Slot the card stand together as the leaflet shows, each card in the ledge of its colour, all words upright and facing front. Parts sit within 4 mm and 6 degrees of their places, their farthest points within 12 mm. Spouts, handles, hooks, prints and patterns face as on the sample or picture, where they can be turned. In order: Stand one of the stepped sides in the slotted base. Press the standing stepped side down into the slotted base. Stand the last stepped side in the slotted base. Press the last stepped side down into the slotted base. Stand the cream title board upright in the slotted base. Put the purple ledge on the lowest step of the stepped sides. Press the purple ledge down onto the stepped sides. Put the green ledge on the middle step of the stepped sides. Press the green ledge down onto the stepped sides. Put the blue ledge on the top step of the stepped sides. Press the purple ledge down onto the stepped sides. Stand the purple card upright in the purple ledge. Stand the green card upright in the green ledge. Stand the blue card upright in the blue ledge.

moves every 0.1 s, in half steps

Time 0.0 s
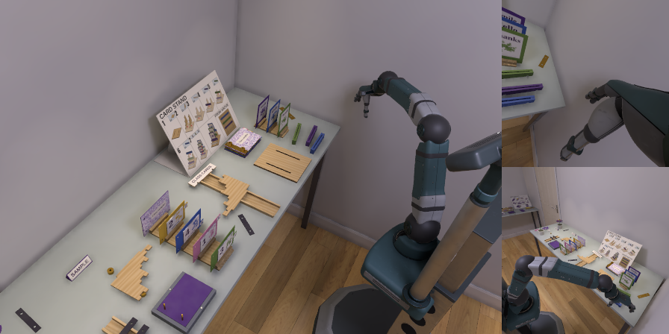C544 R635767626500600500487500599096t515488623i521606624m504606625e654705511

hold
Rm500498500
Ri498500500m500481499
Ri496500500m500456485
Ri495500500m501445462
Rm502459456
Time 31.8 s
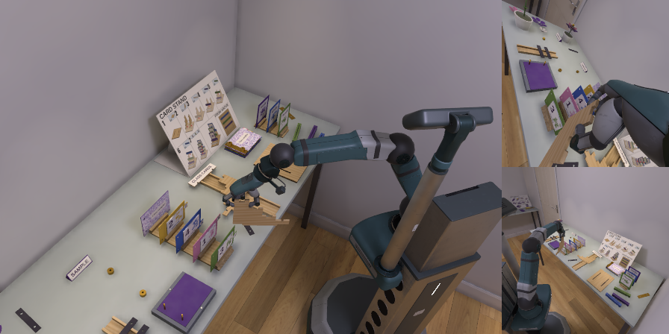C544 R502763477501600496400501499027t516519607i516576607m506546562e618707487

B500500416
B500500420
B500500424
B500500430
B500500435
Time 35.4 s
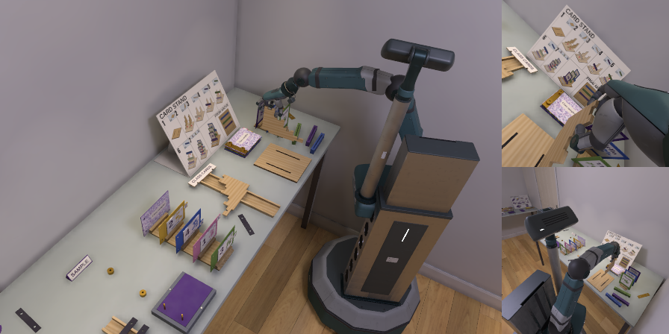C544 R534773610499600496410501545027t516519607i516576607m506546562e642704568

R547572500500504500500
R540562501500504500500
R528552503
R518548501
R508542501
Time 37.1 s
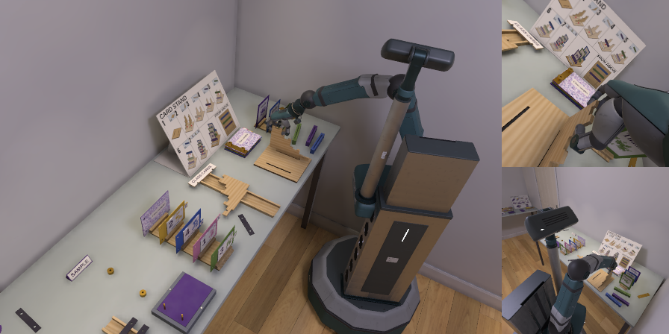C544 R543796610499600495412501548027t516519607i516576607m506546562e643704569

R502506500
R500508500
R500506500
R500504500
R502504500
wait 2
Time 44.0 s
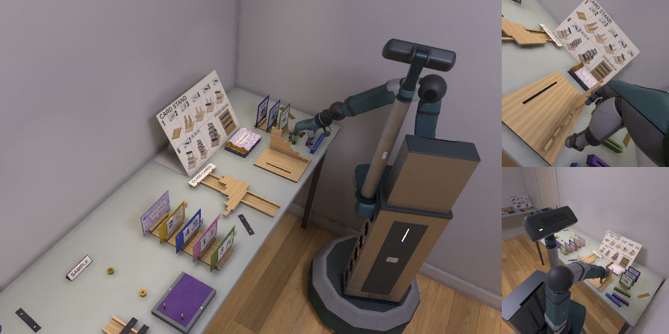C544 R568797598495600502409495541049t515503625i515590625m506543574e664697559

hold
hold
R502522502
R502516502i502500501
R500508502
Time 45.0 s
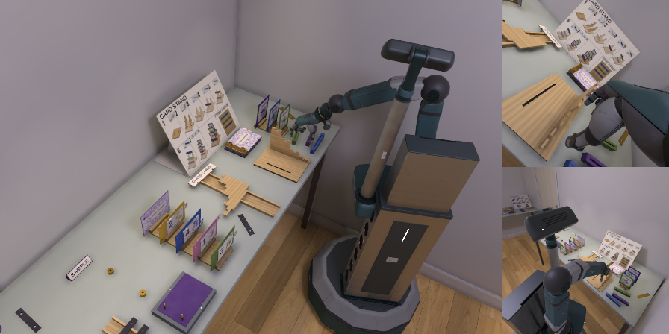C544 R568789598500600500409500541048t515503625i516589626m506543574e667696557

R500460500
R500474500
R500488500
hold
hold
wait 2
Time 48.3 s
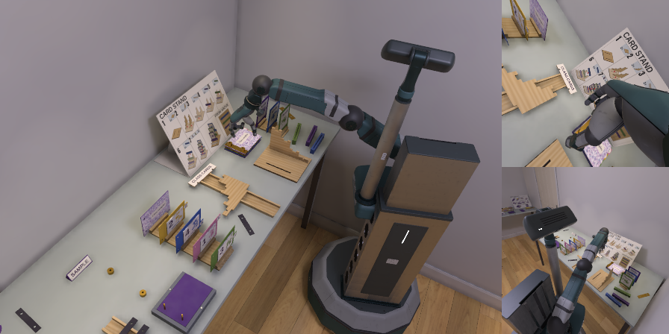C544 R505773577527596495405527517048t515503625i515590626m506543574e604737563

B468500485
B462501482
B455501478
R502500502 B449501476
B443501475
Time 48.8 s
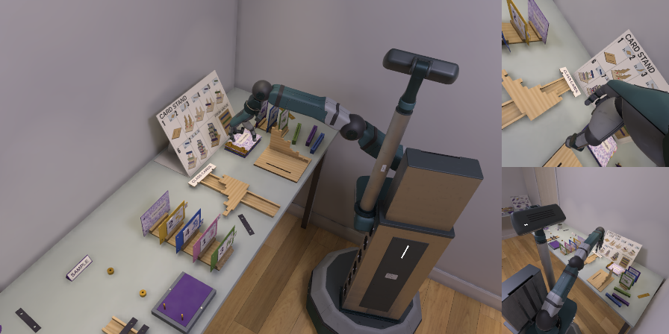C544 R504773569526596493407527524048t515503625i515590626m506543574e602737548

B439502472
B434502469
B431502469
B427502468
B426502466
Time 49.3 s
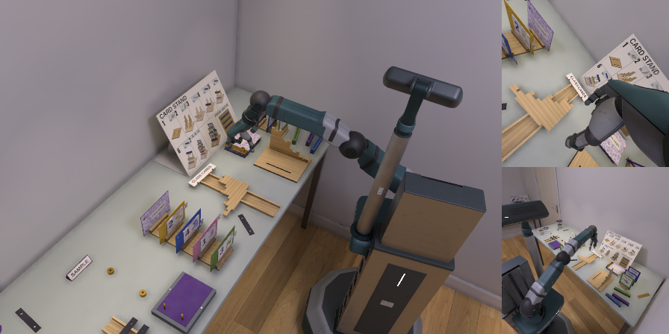C544 R502773555525596491409527532048t515503625i515590626m506543574e597737522

B424503464
B423503464
B423503465
B423502467
B425502467
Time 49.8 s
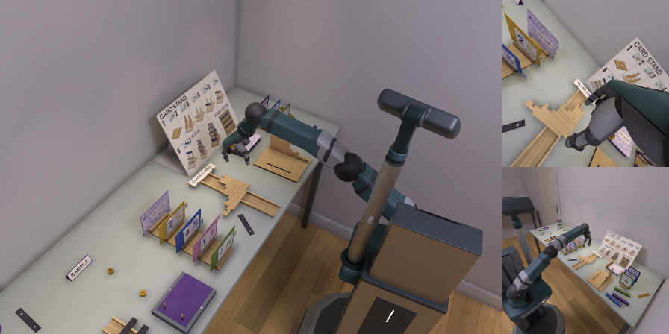C544 R498773538524596488414527544048t515503625i515590626m506543574e588737494

B428502467
B431502467
B434502470
B438502472
B443502474
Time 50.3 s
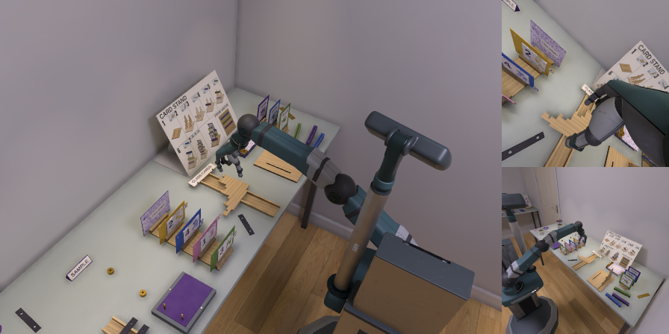C544 R492773523522596485420527553048t515503625i515590626m506543574e576737469

B449502477
B455501480
B462501484
R500500500 B468501486
B475501489
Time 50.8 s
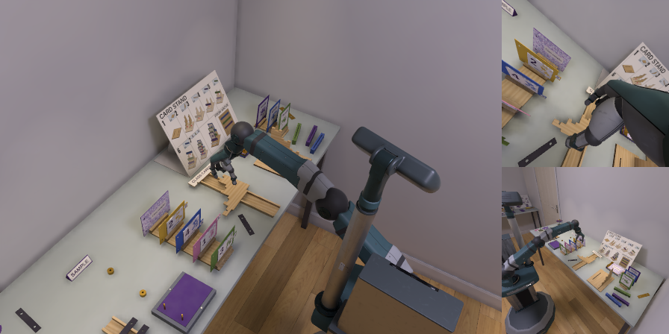C544 R487773514521596483424527559048t515503625i515590626m506543574e568737455

B482501493
R500498500 B490500497
hold
hold
hold
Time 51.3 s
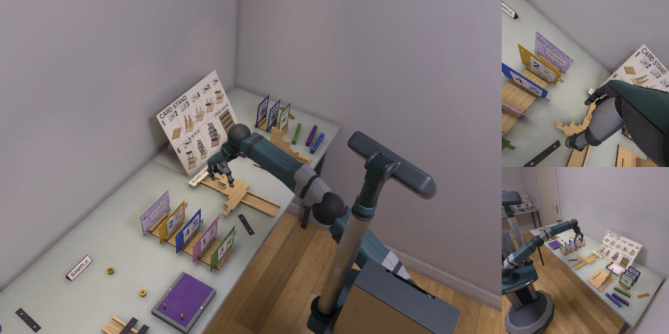C544 R485772511521596483425527560048t515503625i515590626m506543574e565737451

hold
hold
R505500509 B500500500
R509500516
R508500514
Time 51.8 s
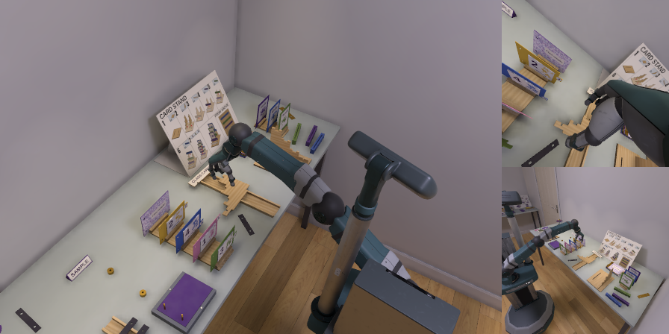C544 R486772513521596483425527561048t515503625i515590626m506543574e565738452

hold
hold
hold
hold
R512534502500502500500
R522572502
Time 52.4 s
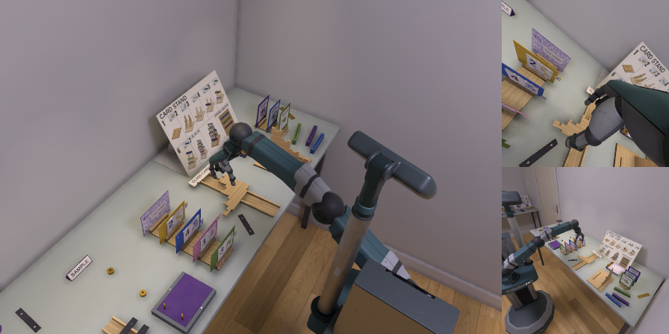C544 R487775514521596483426527561048t515503625i515590626m506543574e566736452

R533596500500504500500
R533598498502504502500
R531596499502504502500
R529588499500504500500
R522578500
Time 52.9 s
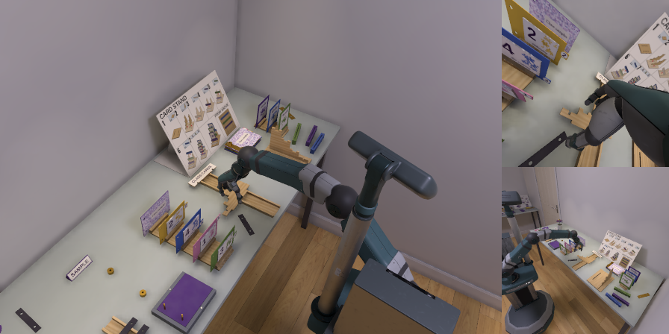C544 R494799513520596483427526564048t515503625i515590626m506543574e573726449

R516564501500502500500
R512550500
R506542499
R502536500
R500528500
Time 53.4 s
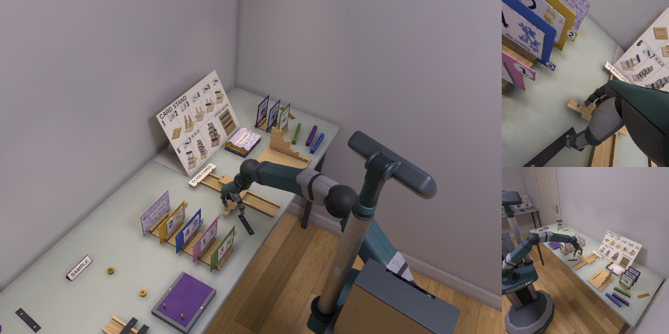C544 R497812513520596483428526564048t515503625i515590626m506543574e573728450

R502516500
hold
R500500500
hold
hold
R521500494500504500500
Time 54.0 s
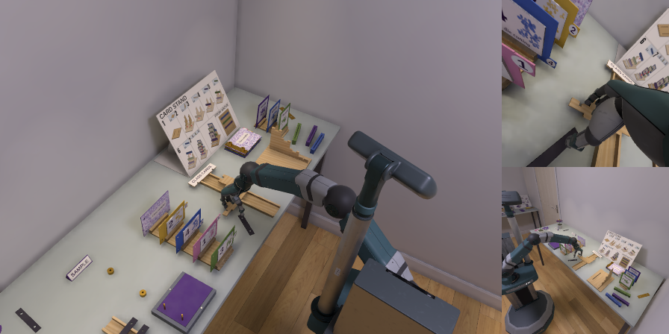C544 R497814513520596483428526564048t515503625i515590626m506543574e572728450

R544500490500506500500
R557498486500506500500
R557498486500506500500
R557500488500506500500
R559500488500506500500
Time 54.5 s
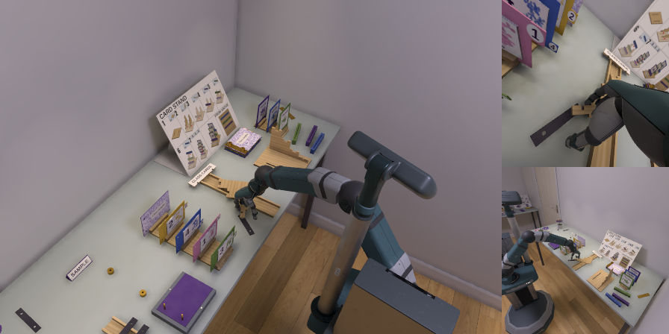C544 R511814510518597481432526568048t515503625i515590626m506543574e580719447

R557500488498506498500
R555500487498506498500
R557500488500506500500
R555498489500506500500
R536498492
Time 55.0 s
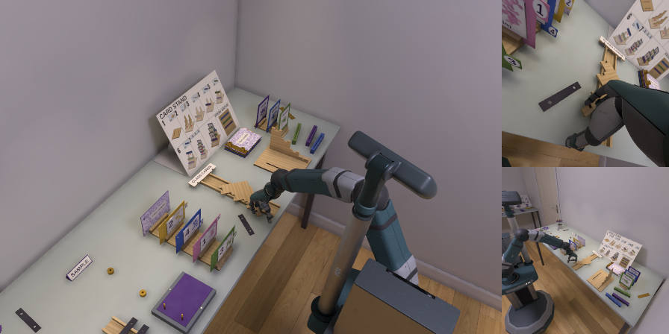C544 R523814507517597480435526571048t515503625i515590626m506543574e588712442

hold
hold
hold
hold
R498486502
R495472505t501501499i500497496
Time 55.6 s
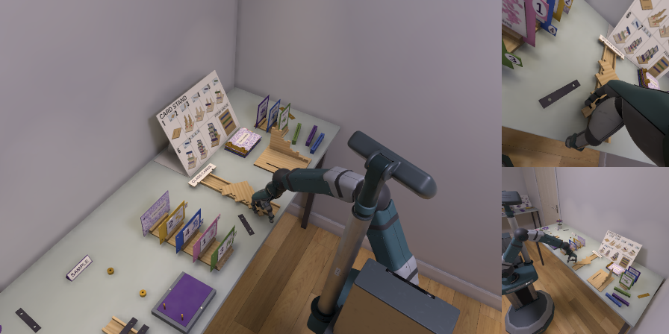C544 R525813507518596480436527572048t515503625i515590625m506543574e589711442

R495466517503510507500t501507494i500489484
R494472533503522515500t501510485i500491484
R494486556506536523500t501510491i500499500
R493498572507544530500t500508496i501496501m500500498
R494506580508548534500t499501495i500499496m500501500
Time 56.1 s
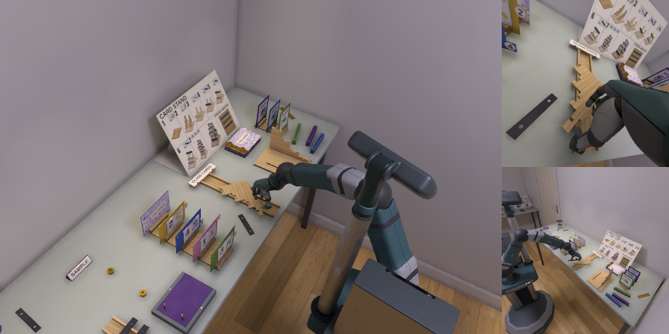C544 R522808519496598482454514588029t516516614i516578615m506543573e591711444

R492506580508546536500t499504496i500495495m500500499
R493506574508542536500t500509496i501492498m500500497
R495506564506536534500t500499500i500500499m500500501
R499504540504522521500t500502500i500497498m500500499
Rt500494500i499506500m500500502
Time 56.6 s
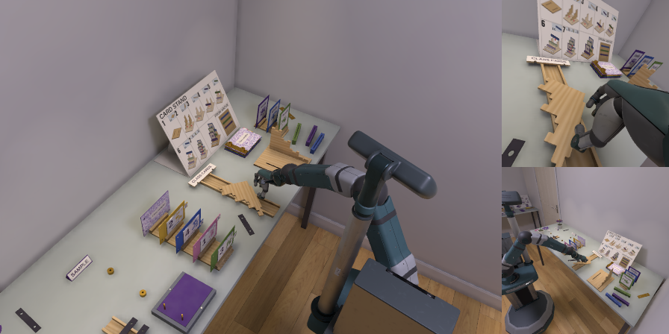C544 R519809534468594492479501598024t515520610i516574610m506543572e590715449

R502500502502502502500t500501499i500499500m500500499
Rt500495498i499505499m500500502
R502500500500500500500
Ri500504499
hold
hold
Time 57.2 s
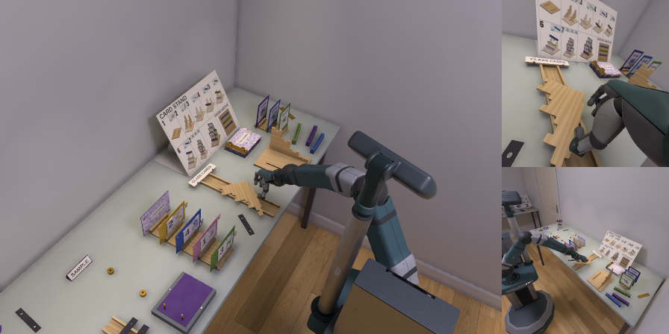C544 R520809534468594493480501598032t516515608i516579609m506543574e590715450

R464506508500496500500
R428512518500490500500
R405518522500488498500
R407516520500488498500
R416514518500490500500
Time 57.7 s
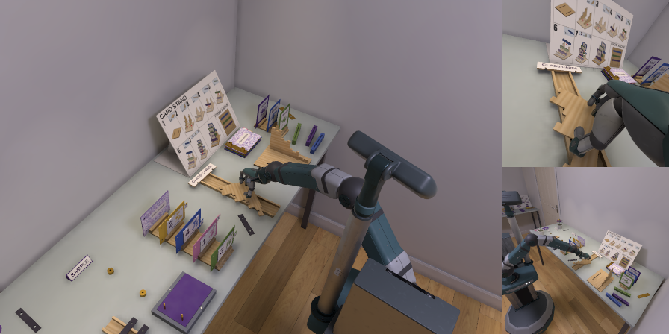C544 R503812538470595490472501596032t516515608i516580609m506543574e581725455

R424514517502492500500
R435514513502494500500
R448514509502494500500
R466522506
R483530503
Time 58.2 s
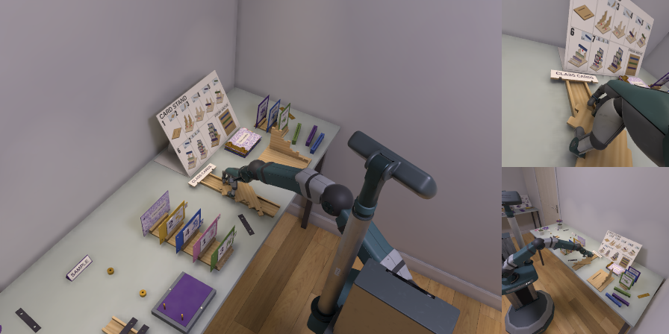C544 R489816541471595489467501594032t516515608i516580609m506543574e573738460

R494530501
R498524500
R500514500
hold
hold
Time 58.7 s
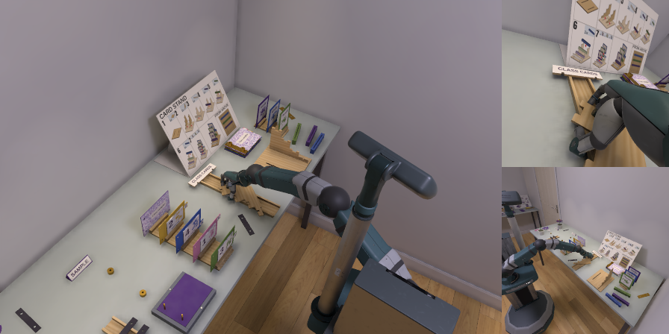C544 R487821542470595489467500594032t516515608i516580609m506543574e571740461

Rt501505498i501495498
hold
Rt500503499i500496499
hold
Rt500504499i501496499m500500498
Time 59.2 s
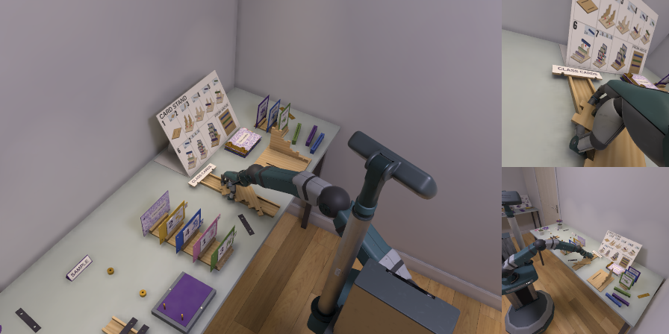C544 R488822542470595489467500594027t516517607i516576608m506544573e572740461

Rt500506498i501494498m500500497
Rm500500497
Rt500505499m500500497
Rm500500497
Rm500500497
Rm500500497
R500498498
R500490500500500500500m500500497
R502476500
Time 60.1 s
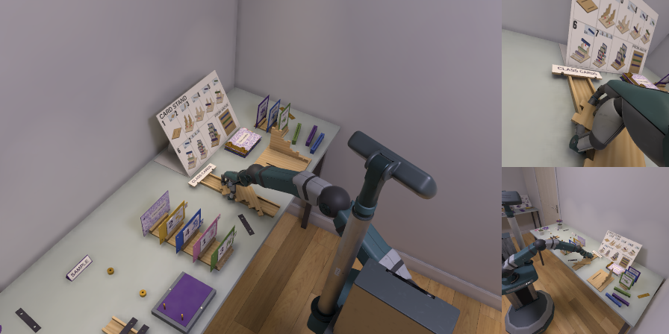C544 R488821542470595489467500594027t517518607i516576607m506544567e572740461

R504462501m500500497
R508452503
R513446504500502500500m500501498
R521444508500504500500
R527440509500504500500
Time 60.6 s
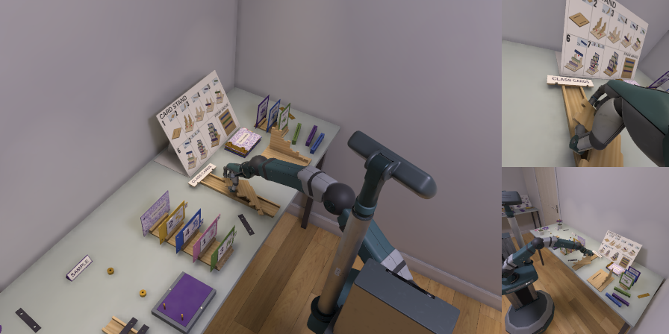C544 R490811543470595490468500595028t516518607i516576607m506545564e575734459

R533442510500504500500
R534444512500506500500
R534442512
R527436509500504500500
R519444505503496494500
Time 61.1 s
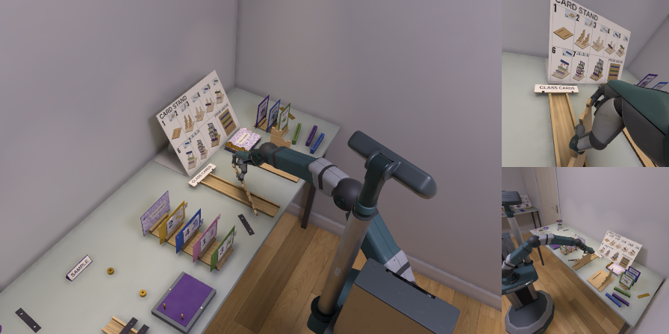C544 R498795546469595491472500596028t516518607i516576607m506545563e580727457

R509462504510484488500
R502482502515474484500
R498488500517470483500
R498488500518470481500
R498486502518470481500
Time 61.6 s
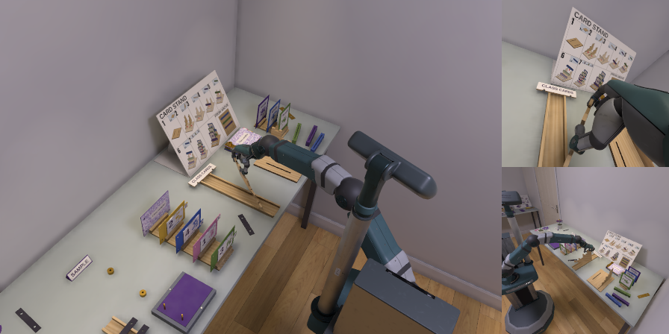C544 R500789546483599498452493588028t516518607i516576607m506545563e581726456

R498488500517472483500
R498488498517472483500
R500488498518470481500
R500488500518470481500
R500490500517472483500
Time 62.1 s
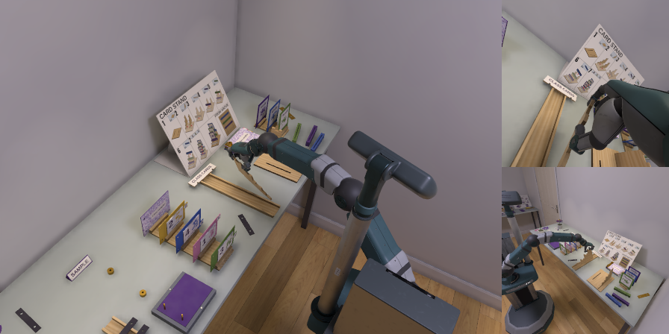C544 R500786547497599510432491573028t516518607i516576607m506545563e580726456

R498488498517472483500
R500488498518472481500
R500488498518470481500
R500488500520472481500
R500488500519472483500
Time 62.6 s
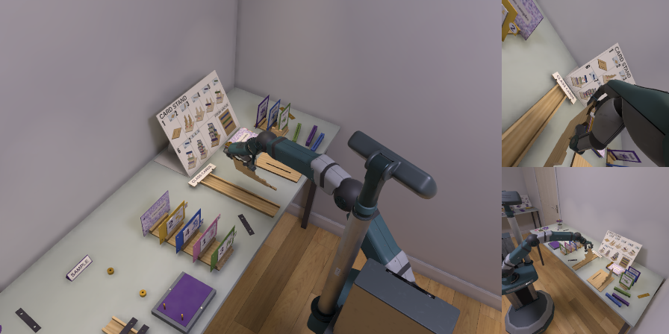C544 R500783547509596528413494549028t516518607i516576607m506545563e580725455

R502490498519472483500
R502490498518472481500
R502492498515478484500
hold
hold
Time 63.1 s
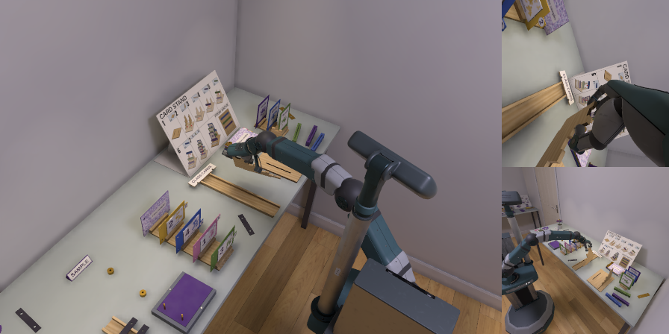C544 R501781548514589543405500530028t516518607i516576607m506545563e580724453

R500500500500500500500
hold
hold
hold
Rt499509498i501491498
Rt500514496i502487496
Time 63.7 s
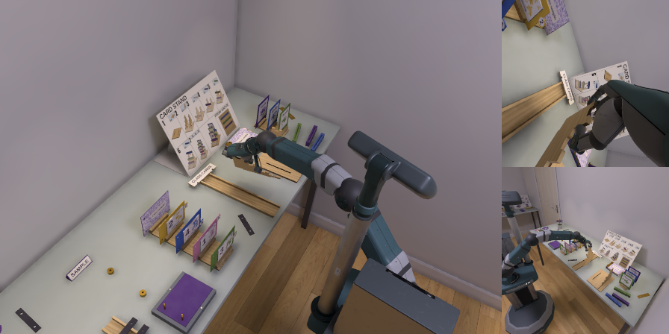C544 R500781548514589543405500530027t516518607i516576607m506545563e580724453

Rt500515496i502486496
Ri503485495
hold
hold
R511498482491510505500t501515495
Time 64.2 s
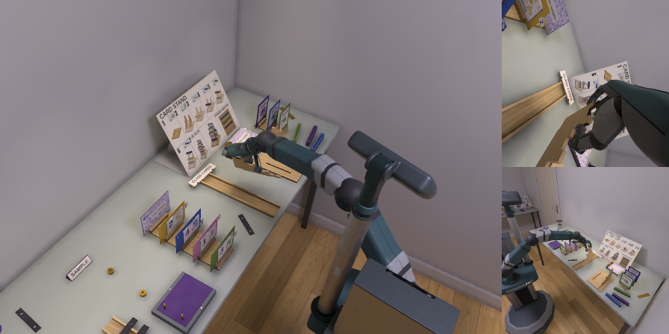C544 R501781548514589543405500531027t516519607i517576608m506545563e580724453

R520498465484520511500
R524494458479526515500
R524496458479526513500
R523498459479526513500
R526498458479526513500
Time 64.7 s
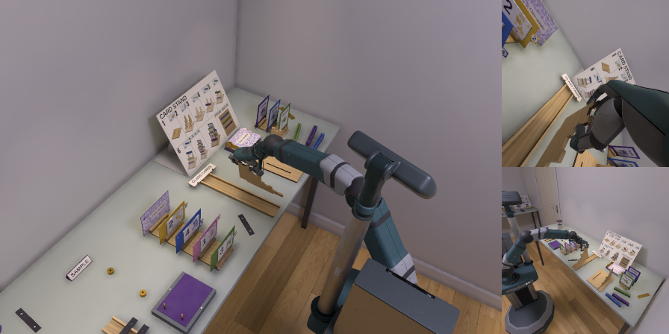C544 R506781536510597523414496552027t516519607i517576608m506545563e585716447

R526498456479526513500
R526500458479526513500
R524498458479528513500
R526498458479528513500
R526498458480528511500
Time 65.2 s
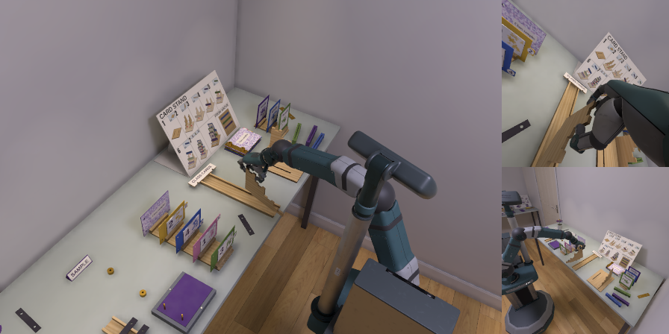C544 R513781525502600505430498571027t516519607i517576608m506545563e591710440

R523498459482526511500
R515500474489516506500
R506500489
hold
hold
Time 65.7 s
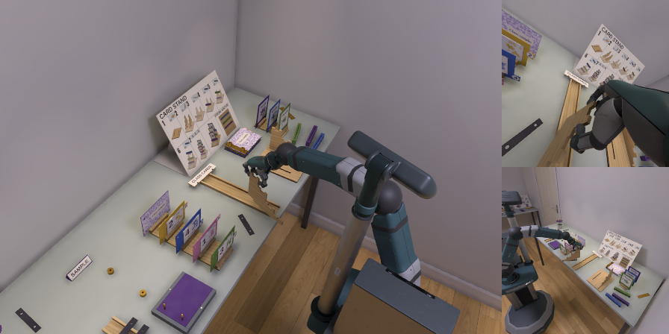C544 R515781520498600498437500578027t516519607i517576608m506545563e594707437

B502500501
B507500503
B516500507
B525500511
B533500515
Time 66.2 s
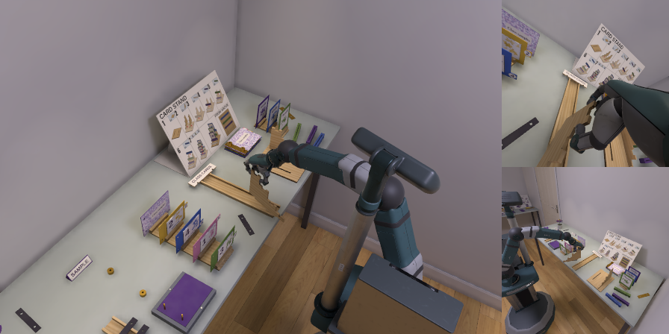C544 R517781524498600498435500576027t516519607i517576608m506545563e597707441

B541501519
B548501523
R500500500 B555501525
B560501526
B566502529
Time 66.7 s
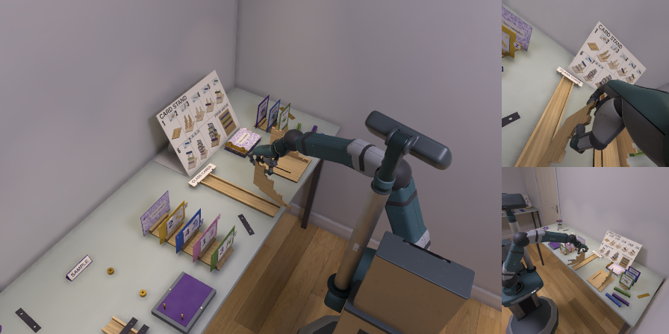C544 R521781537498600498429500570027t516519607i517576608m506545563e608707460

B570502531
B572502532
B574502532
B575503534
B575503533
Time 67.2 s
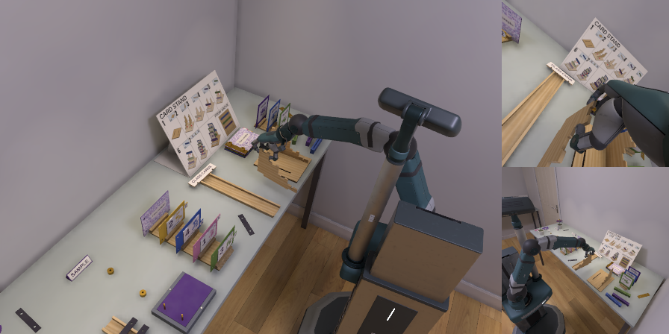C544 R526781556498600497421500561027t516519607i517576608m506545563e621707490

B574502532
B572502529
B569502530
B565502529
B560502526
